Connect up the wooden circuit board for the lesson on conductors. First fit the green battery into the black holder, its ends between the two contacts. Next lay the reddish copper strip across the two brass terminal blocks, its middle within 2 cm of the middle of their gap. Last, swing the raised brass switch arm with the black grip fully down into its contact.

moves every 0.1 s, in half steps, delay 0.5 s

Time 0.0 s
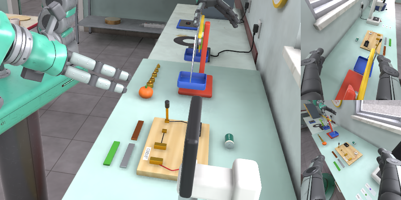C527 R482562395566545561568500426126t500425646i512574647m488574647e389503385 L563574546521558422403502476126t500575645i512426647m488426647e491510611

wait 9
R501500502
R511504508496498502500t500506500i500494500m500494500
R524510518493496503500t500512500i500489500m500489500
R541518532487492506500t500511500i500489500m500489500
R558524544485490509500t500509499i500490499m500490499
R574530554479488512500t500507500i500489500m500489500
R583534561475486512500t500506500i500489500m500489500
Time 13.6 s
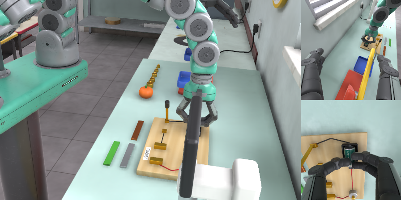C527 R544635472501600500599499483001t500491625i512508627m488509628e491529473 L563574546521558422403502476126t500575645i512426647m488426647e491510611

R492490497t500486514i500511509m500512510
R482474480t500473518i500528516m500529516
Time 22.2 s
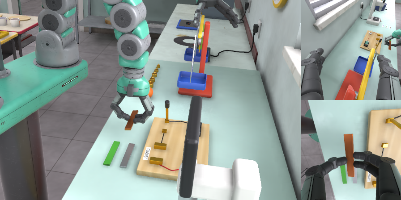C527 R496631466500600500599500484012t500484630i512513631m488513631e461509475 L563574546521558421403502476126t500575645i512426647m488426647e491510611

R556502463
R537504476
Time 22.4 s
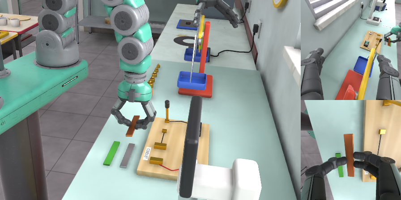C527 R498631456500600501599500484012t500484630i512513631m488513631e463509467 L563574546521558421403502476126t500575645i512426647m488426647e491510611

R526506486
R510510493
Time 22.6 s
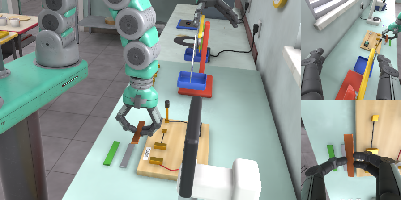C527 R504630447500600501599501484012t500484630i512513631m488513631e469511458 L563574546521558422403502476126t500575645i512426647m488426647e491510611

R503510496
R500506500
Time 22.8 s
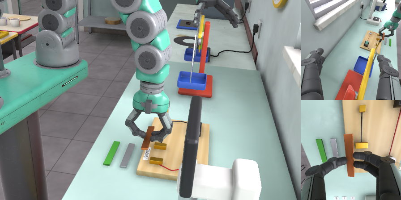C527 R511631442499600501599501484012t500484630i512513631m488513631e473513454 L563574546521558422403502476126t500575645i512426647m488426647e491510611

hold
hold
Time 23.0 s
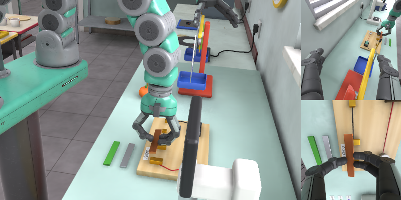C527 R514631440500600500599501484012t500484630i512513631m488513631e474514454 L563574546521558422403502476126t500575645i512426647m488426647e491510611

hold
R500508500
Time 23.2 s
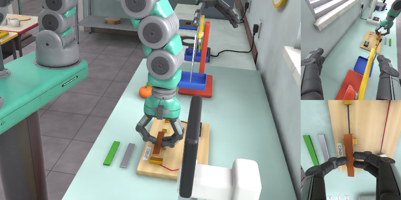C527 R515632439500600500599500484012t500484630i512513631m488513631e475515453 L563574546521558422403502476126t500575645i512426647m488426647e491510611

R503516501
R503520501
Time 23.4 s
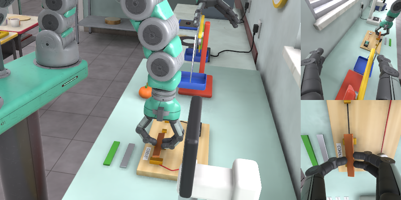C527 R516633439500600500599500484012t500484630i512513631m488513631e475516453 L563574546521558422403502476126t500575645i512426647m488426647e491510611

R500516500
R498512501
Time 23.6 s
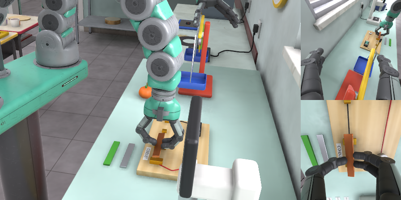C527 R515633439500600500599500484012t500484630i512513631m488513631e475516453 L563574546521558422403502476126t500575645i512426647m488426647e491510611

R500508500
R500504500
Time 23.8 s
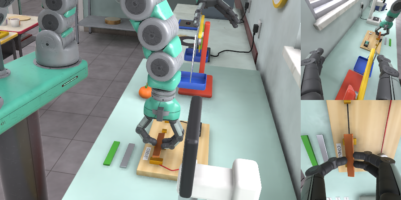C527 R516633439500600500599500484012t500484630i512513631m488513631e476516453 L563574546521558422403502476126t500575645i512426647m488426647e491510611

hold
hold
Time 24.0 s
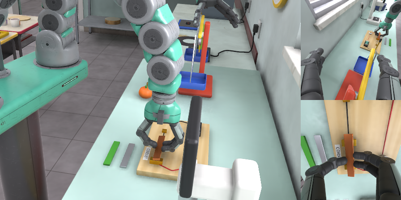C527 R516635439500600500599500484012t500484630i512513631m488513631e477518452 L563574546521558422403502476126t500575645i512426647m488426647e491510611

Rt500506497i500495498m500495498
Rt500500501i500499500m500499500
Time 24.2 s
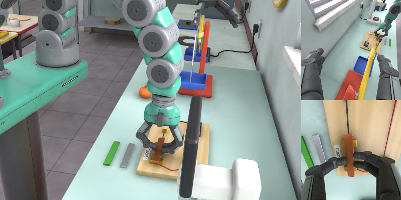C527 R516637439500600500599500484012t500484630i512513631m488513631e477519452 L563574546521558422403502476126t500575645i512426647m488426647e491510611

Rt500499500i500501500m500501500
Rt500498500i500502500m500502500
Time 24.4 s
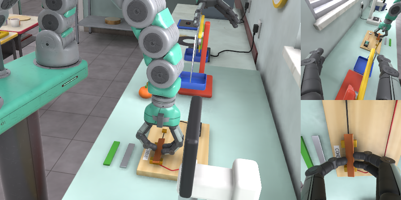C527 R516637439500600500599500484012t500484630i512513631m488513631e477519452 L563574546521558422403502476126t500575645i512426647m488426647e491510611

Rt500497500i500503500m500503500
R500502500t500496500i500503500m500503500
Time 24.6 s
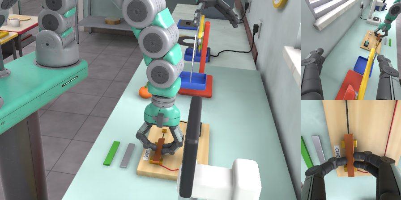C527 R516637439500600500599500484012t500484630i512513631m488513631e477519452 L563574546521558422403502476126t500575645i512426647m488426647e491510611

Rt500494500i500507500m500507500
Rt500497500
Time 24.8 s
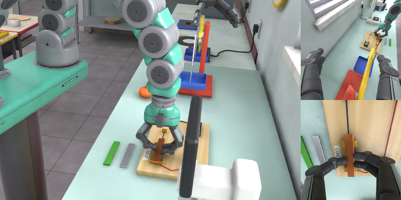C527 R516637439500600500599500484012t500483630i512513631m488513631e477519452 L563574546521558422403502476126t500575645i512426647m488426647e491510611

hold
hold
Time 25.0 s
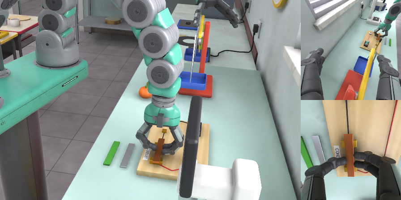C527 R516637439500600500599500484014t500483630i512514631m488514631e477519452 L563574546521558422403502476126t500575645i512426647m488426647e491510611

hold
hold
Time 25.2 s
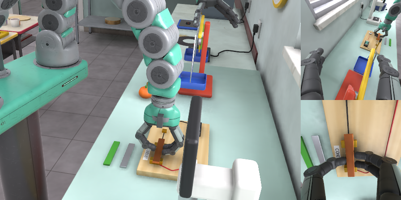C527 R516637439500600500599500484019t500480630i512516631m488516631e477519452 L563574546521558422403502476126t500575645i512426647m488426647e491510611

hold
hold
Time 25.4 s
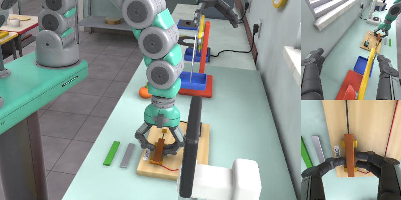C527 R516637439500600500599500484025t500477630i512520631m488520631e477519452 L563574546521558422403502476126t500575645i512426647m488426647e491510611

R500494500
R500480500
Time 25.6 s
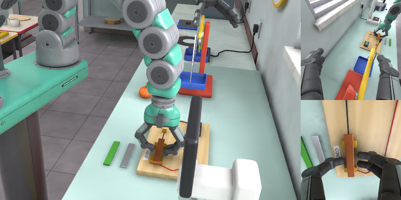C527 R516637439500600500599500484027t500477630i512521631m488521631e477519452 L563574546521558422403502476126t500575645i512426647m488426647e491510611

R500464504
R497452512501502502500
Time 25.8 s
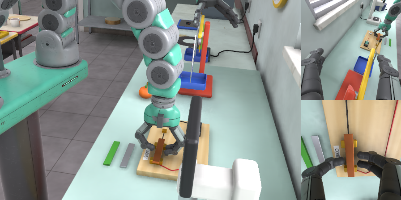C527 R516637439500600500599500484027t500477630i512521631m488522631e477519452 L563574546521558422403502476126t500575645i512426647m488426647e491510611

R493446528502502508500
R492444544502500519500
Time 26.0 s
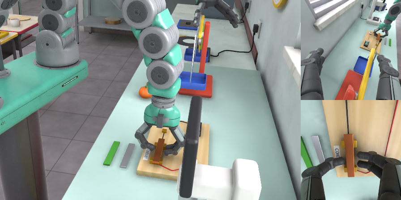C527 R516637439500600500599500484027t500477630i512522631m488522631e477519452 L563574546521558422403502476126t500575645i512426647m488426647e491510611

R491440561504498527500
R493436574506500532500
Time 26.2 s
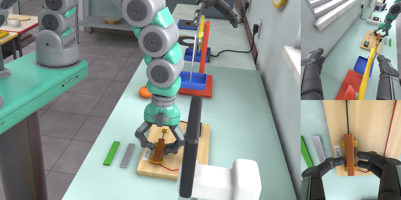C527 R516636439500600500599500484027t500477630i512522631m488522631e477518452 L563574546521558422403502476126t500575645i512426647m488426647e491510611

R491442581507500530500
R497454583505500520500
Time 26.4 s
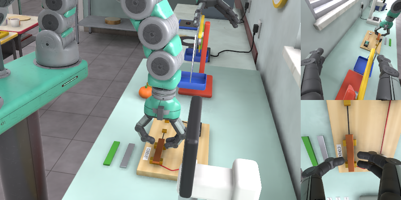C527 R515629441499600500599501483027t500477630i512522631m488522631e474513455 L563574546521558422403502476126t500575645i512426647m488426647e491510611

R503470578502500510500
R505486568
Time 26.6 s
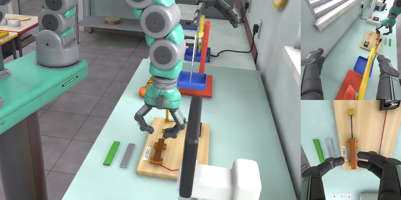C527 R514623446492600501598508483027t500478630i512522631m488522631e475511459 L563574546521559422403502476126t500575645i512426647m488426647e491510611

R509496553
R507500539
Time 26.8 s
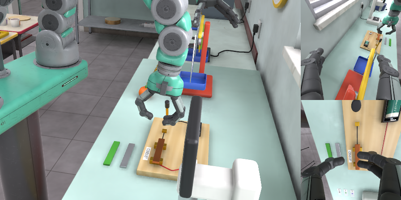C527 R513618452484599502597516484027t500478630i512522631m488522631e476510462 L563574546521559422403502476126t500575645i512426647m488426647e491510611

R505500524
R502500514
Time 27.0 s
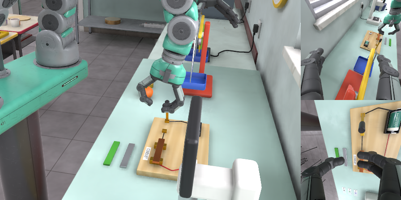C527 R512612463476597504596524484027t500478630i512522631m488522631e477509468 L563574546521559422403502476126t500575645i512426647m488426647e491510611

hold
R501500502
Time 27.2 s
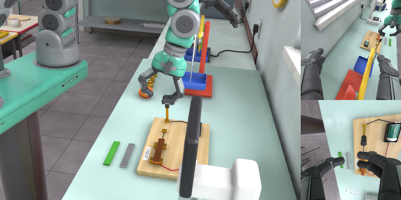C527 R513611469475597504595525484027t500478630i512522631m488522631e478509472 L563574546521559422403502476126t500575645i512426647m488426647e491510611

hold
hold
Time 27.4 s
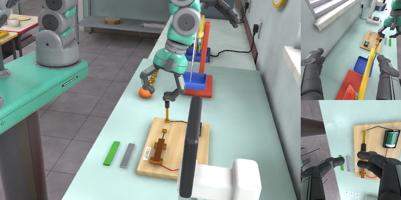C527 R514611472475597504595525484027t500478630i512522631m488522631e478510473 L563574546521559422403502476126t500575645i512426647m488426647e491510611

hold
R500510500
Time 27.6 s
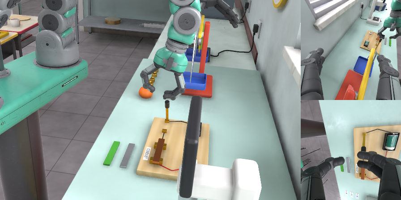C527 R514611473475597504595525484027t500478630i512522631m488522631e478510474 L563574546521558422403502476126t500575645i512426647m488426647e491510611

R500520500
R500524500
